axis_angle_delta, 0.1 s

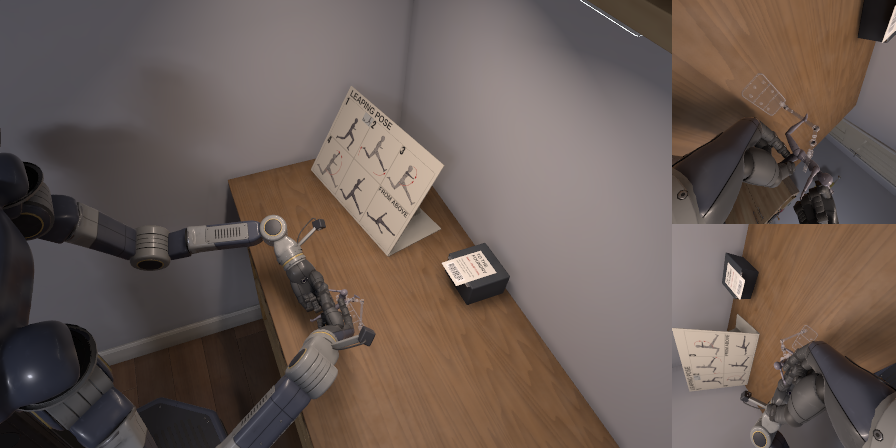R 559 -176 203, 37 93 -1, 45 -19 -87, 36, tips 15 12 125, 15 82 126, 6 43 74, -10 40 66, -21 39 60. L 571 -147 115, -7 -97 22, -24 23 94, 0, tips 17 -38 124, 17 -58 125, 6 -45 63, -10 -42 56, -22 -41 51. Base. Camera 262 -690 1093, 34 58 -74, 86 -52 -1

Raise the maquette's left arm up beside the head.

right position: -0.1 -0.1 0.0; gripper: 3.6; thumb: 0.0 0.0 0.0; index: 0.1 -0.1 -0.1; middle: 0.0 0.0 0.0; ring: 0.0 0.0 0.0; little: 0.0 0.0 0.0
left position: 0.0 0.0 0.0; thumb: 0.1 -1.2 -0.4; index: 0.1 1.1 -0.4; middle: 0.0 0.0 0.1; ring: 0.0 0.0 0.0; little: 0.0 0.0 0.1
base: 0.0 0.0 0.0
